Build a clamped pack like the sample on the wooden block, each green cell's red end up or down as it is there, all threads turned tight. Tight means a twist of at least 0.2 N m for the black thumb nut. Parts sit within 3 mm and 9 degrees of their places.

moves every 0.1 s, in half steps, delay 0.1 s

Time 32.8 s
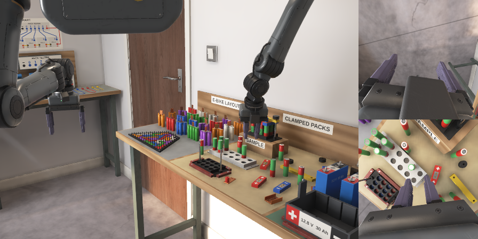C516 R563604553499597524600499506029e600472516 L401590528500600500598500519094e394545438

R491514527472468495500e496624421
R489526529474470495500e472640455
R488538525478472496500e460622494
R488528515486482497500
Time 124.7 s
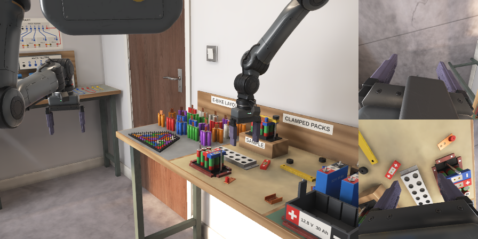C516 R564608542500600500406500465086e599476516 L401590528500600500598500519094e395545438

R625526492500526500500
R625526492500526500500
R623526492500524500500
R623524492500524500500
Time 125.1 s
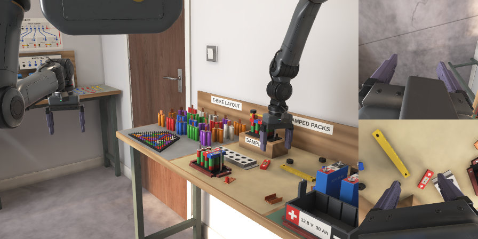C516 R592614540499600500401499484086e600474514 L401589528500600500598500519094e395545438

R623526492500526498500
R623526494500526498500
R621526494500524500500
R615526493500522500500
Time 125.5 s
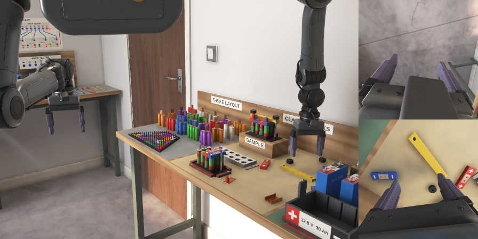C516 R620620538499600500400499504086e599480516 L401589528500600500598500519094e395545438

R601526494500520498500e482554520
R583524496500516498500
R554516501502510498500
R524506496
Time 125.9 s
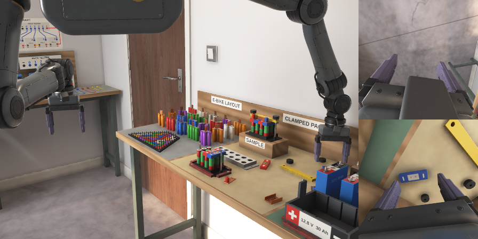C516 R638624537499600500401499516086e595492519 L401589528500600500598500519094e394545438

R506500499500502498500
hold
hold
R500514500
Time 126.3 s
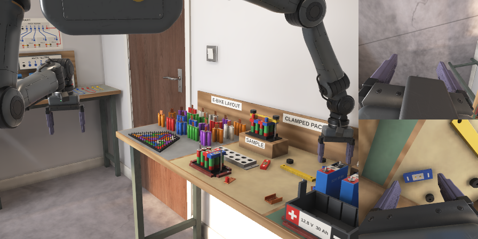C516 R638624537500600500401500517086e595492519 L401590528500600500598500519094e395545438

R500528500
R496534500
R500530500500500500477
R502518500
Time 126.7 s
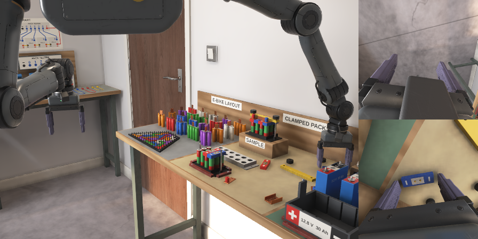C516 R638631537500600500401500516086e591501519 L401590528500600500598500519094e394545438

hold
R500500500
hold
hold
R500498500
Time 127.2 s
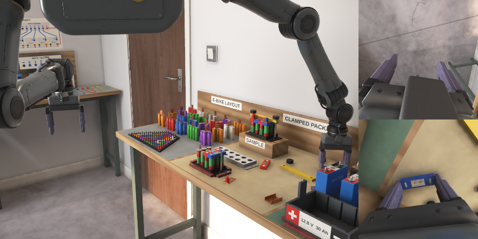C516 R638632537500600500401500516072e591502519 L401590528500600500598500519094e395545438

R502490500
R496482502
R465476505500494500500
R427472507500486500500
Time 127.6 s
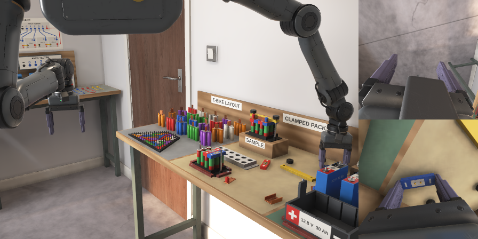C516 R637629537500600500401500516072e594495519 L401590528500600500598500519094e395545438

R397472510500480502500
R382472513500476502500
R374472512500476502500
R372472512500476502500
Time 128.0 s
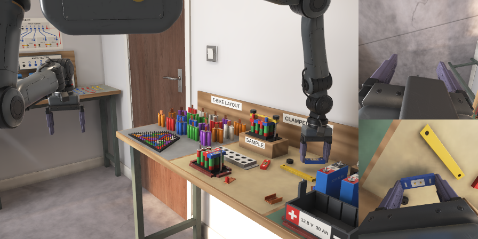C516 R614623540500600500400500500072e598481517 L401590528500600500598500519094e395545438

R370474511500474502500
R372474512498474500500
R374474512498476500500
R374474514500476502500
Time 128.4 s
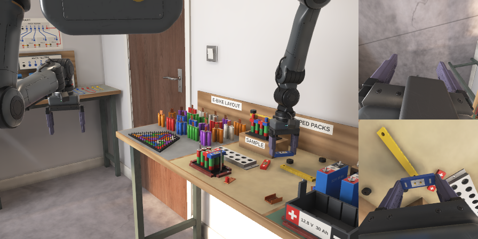C516 R585616543501600500402500480072e599477516 L401590527500600500598500519094e394545438

R374474512500476502500
R372474512500476500500
R372478514500476500500e480532542
R374484514500476500500
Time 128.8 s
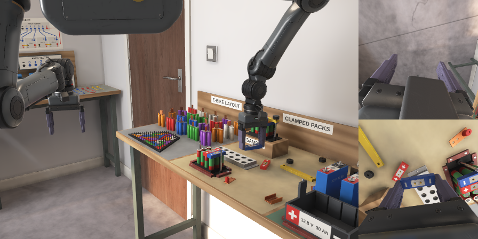C516 R557610545500600500407500462072e596482522 L401590528500600500598500519094e394545438

R380490514500476500500
R387500509498478500500
R405504509500482500500
R427508507500486500500
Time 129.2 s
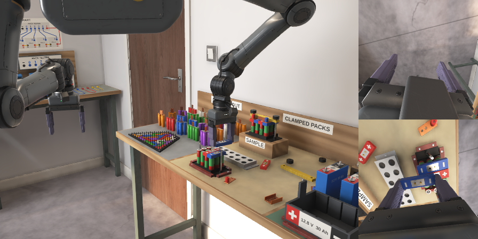C516 R531609548500600500416500446072e588494534 L401590528500600500598500519094e394545438

R462516502
R488522501500498502500e487512513
R500516498
R502504500500500500500
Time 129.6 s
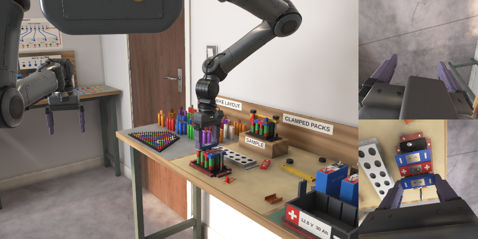C516 R524613548500600500418500442072e584497538 L401590528500600500598500519094e394545438

hold
hold
R500506502
R500512502
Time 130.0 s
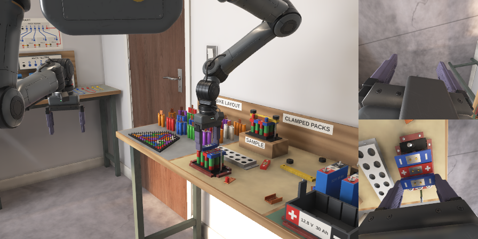C516 R524613549500600500418500443072e584498538 L401590528500600500598500519094e395545438

R500512500
R500512500
R500512500
R500510500
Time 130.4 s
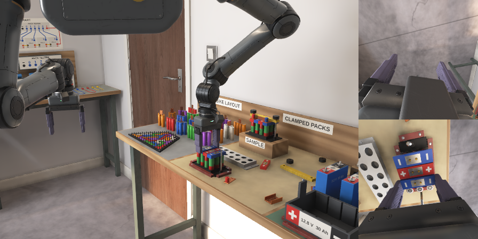C516 R524616549500600500418500443072e583499538 L401590528500600500598500519094e395545438

hold
hold
R500504500500500500510
R500504500500500500507
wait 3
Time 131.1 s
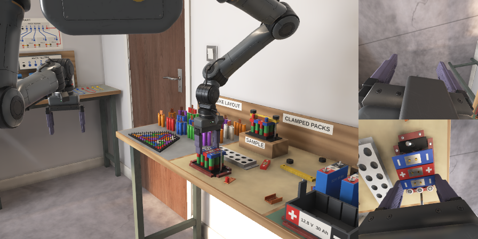C516 R524617549500600500418500442079e582500539 L401590528500600500598500519094e395545438

hold
R502492500
R500478500
R512466501500496500507
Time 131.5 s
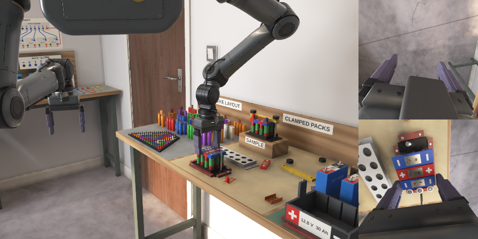C516 R524616549500600500418500442079e583499538 L401589528500600500598500519094e395545438

R534458499500492500500
R562462500500484500500
R590476501500476500500
R606494500500474500500
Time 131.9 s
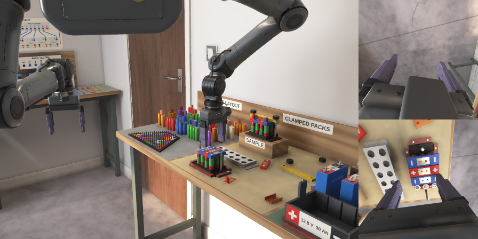C516 R534607549500600500424500435085e592488530 L401589528500600500598500519094e395545438

R611506499500472500500
R606522500500472500500
R602538502500472500500
R594548501500474500500
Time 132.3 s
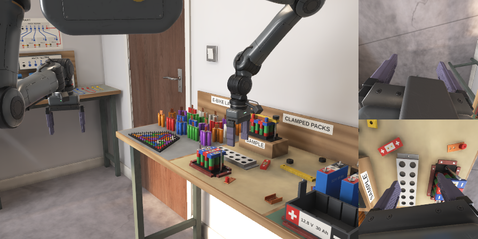C516 R558610549500600500440500420086e597481522 L401590528500600500598500519094e395545438

R584552500500478500500
R568550499502482500500
R552546501502486500500
R534532499500492500500
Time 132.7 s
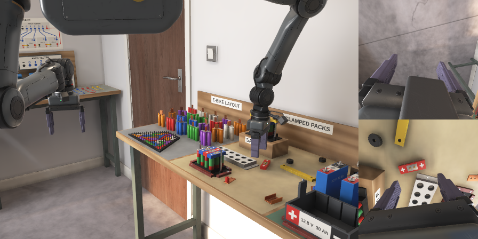C516 R576622549500600500453500412086e596485522 L401589528500600500598500519094e395545438

R512514501
hold
R500500500
hold
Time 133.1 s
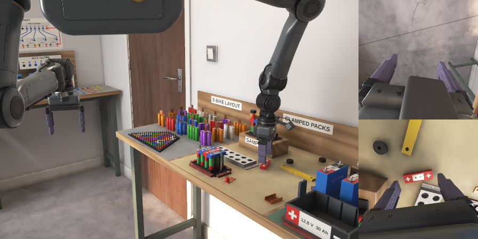C516 R578625549500600500455500411086e595486523 L401590528500600500598500519094e395545438

R500506500e495504512
R498520500
R496528502
R500532498
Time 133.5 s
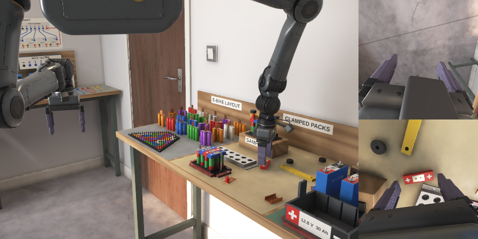C516 R578628549500600500455500411086e594489525 L401589528500600500598500519094e394545438

R500524500500500500477
R500512500
hold
hold
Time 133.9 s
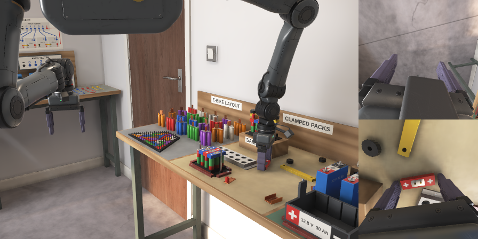C516 R578632549500600500455500411086e592491527 L401590528500600500598500519094e394545438

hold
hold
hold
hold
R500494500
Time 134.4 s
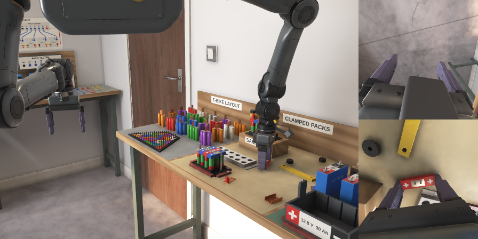C516 R578632549500600500455500411072e592491527 L401590528500600500598500519094e395545438

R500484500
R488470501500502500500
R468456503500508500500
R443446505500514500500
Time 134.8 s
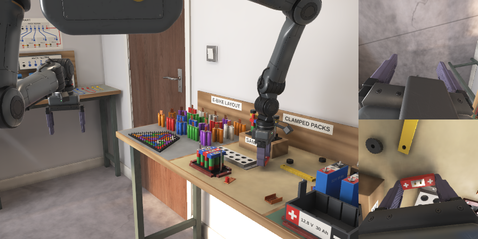C516 R575625549500600500453500412072e595487525 L401590528500600500598500519094e395545438

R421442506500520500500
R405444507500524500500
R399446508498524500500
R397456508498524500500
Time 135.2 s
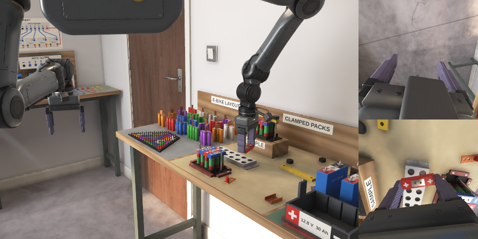C516 R555613551500600500438500421068e595484525 L401590527500600500598500519094e394545438

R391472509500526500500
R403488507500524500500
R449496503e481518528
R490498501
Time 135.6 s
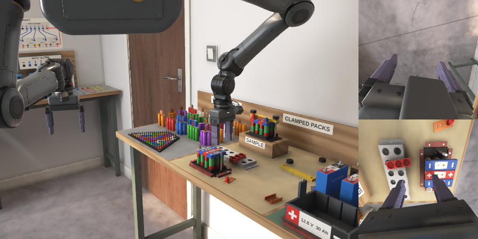C516 R536609552500600500427500432063e590490532 L400589528500600500598500519094e394545438

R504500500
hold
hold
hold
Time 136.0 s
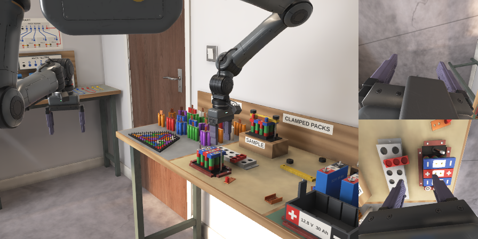C516 R536609552500600500427500432063e590489533 L401589528500600500598500519094e395545438

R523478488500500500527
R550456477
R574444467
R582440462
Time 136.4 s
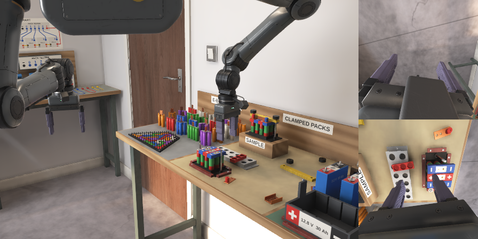C516 R546600548500600500427500432068e596480523 L401590528500600500598500519094e395545438

R584442462
R580450464
R567462468
R553474475
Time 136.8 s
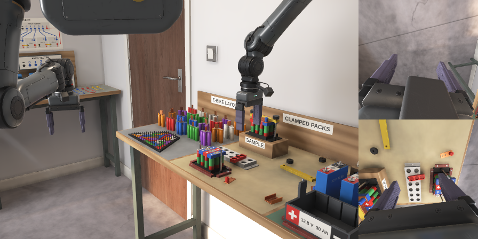C516 R564589540500600500427500432090e602464506 L401590527500600500598500519094e395545438

R529486487
hold
hold
hold
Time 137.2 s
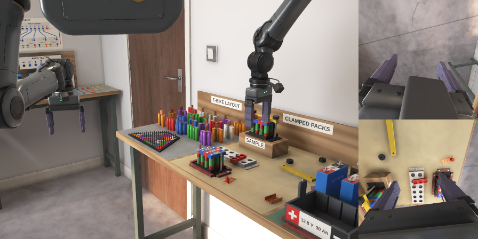C516 R567587538500600500427500431090e602461503 L401590528500600500598500519094e395545438

R513484471
R526466438e498448436
R539458411e490432417
R542456402e481420412
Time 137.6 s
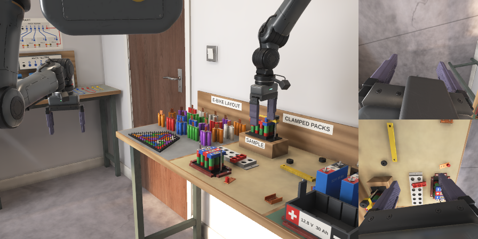C516 R573581526500600500427500432090e601451491 L401590528500600500598500519094e395545438

R540458399e472420417
R537464407e467430426
R532474421
R526484438
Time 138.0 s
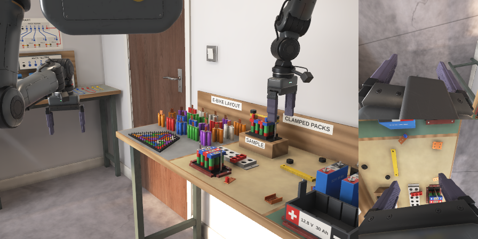C516 R581573506500600500427500432090e594436475 L401590527500600500598500519094e395545438

R515494465
R505498488
hold
hold
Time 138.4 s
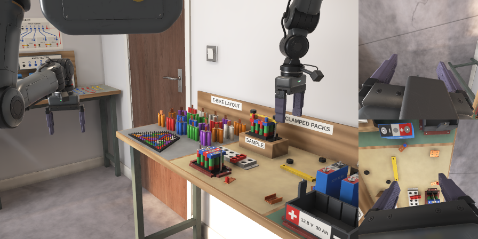C516 R583572501500600500427500431090e593433473 L401590528500600500598500519094e395545438

R490496477
R481492450
R473492429
R466496420e485476492
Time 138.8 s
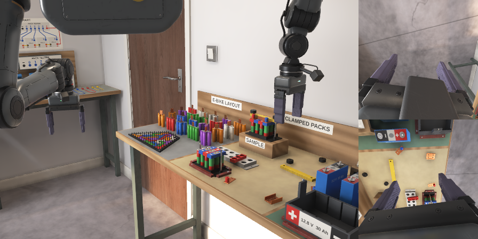C516 R579571492500600500427500432090e590430469 L401590528500600500598500519094e395545438

R468500420e496480520
R473502429e505492531
R478506440e511506527
R481508452e511514511
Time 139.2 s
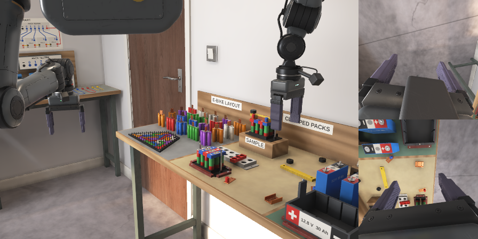C516 R573572476500600500427500432090e590428474 L401590528500600500598500519094e395545438

R488506475e504510498
hold
R500500500
hold
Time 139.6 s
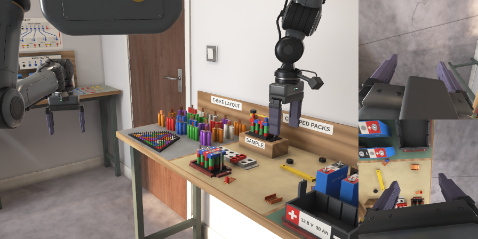C516 R571572472500600500427500432090e591429474 L401589528500600500598500519094e395545438

R500502504498496500497
R498512522494474495500
R496522542491450489500
R494532560490430483500
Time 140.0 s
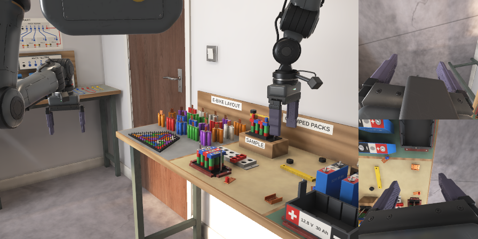C516 R571575477505600497442500418087e594433479 L401590528500600500598500519094e394545438

R495540572490418479500e541576578
R494544580494412475500e536592600
R492546582498412476500e525596591
R490544577502416476500e513598568
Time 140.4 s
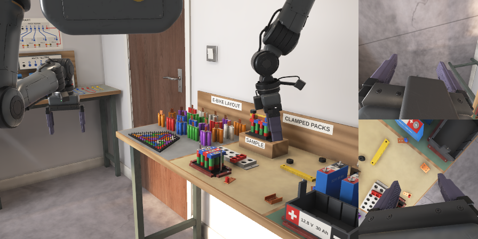C516 R569584494523597501505500400087e601452498 L401590528500600500598500519094e394545438

R493540576504422476500e504596565
R491538569506428478500
R491536567510432483500
R491536567514430485500
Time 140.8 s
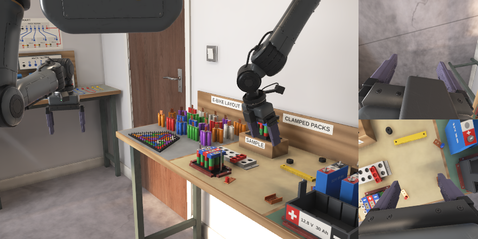C516 R567593510531592522558500418087e601473509 L401590528500600500598500519094e394544438

R491538575517424486500
R486542585521416486500
R481544589525410488500
R479544588527410493500
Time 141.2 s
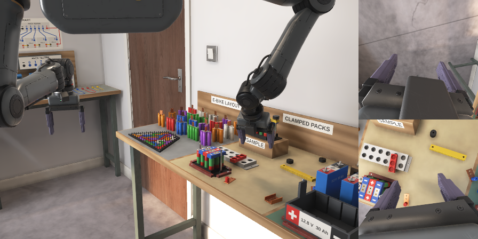C516 R563603528517584551595501468087e598488513 L401589528500600500598500519094e394545438

R476544586526410497500
R474542582526410501500
R473542572524416504500
R476540564519424508500
